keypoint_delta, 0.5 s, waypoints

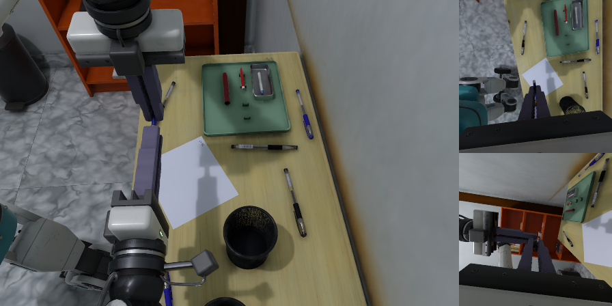R -118 408 282, -4 0 100, 0 100 0, 12. L -120 399 329, 0 100 2, 100 0 5, 5. Base. Camera 600, 0 85 53, 100 0 0

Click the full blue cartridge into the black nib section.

R499499505500504501500495501 L499500510495500495505500496
